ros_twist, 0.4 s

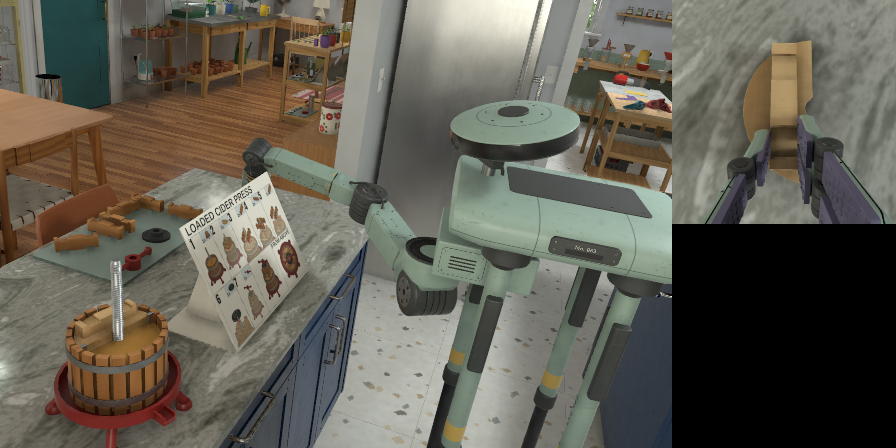R 801 -466 44, 12 -41 -90, -96 -28 0, 21. Base. Camera 258 1182 808, 15 -90 -41, -97 -22 13

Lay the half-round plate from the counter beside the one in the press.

twist: {linear: {x: 0.001, y: 0.011, z: 0.125}, angular: {x: 0.00, y: 0.02, z: 0.05}}
gripper: {position: 0.000}
cmd_vel: {linear: {x: 0.000, y: 0.000}, angular: {z: 0.000}}
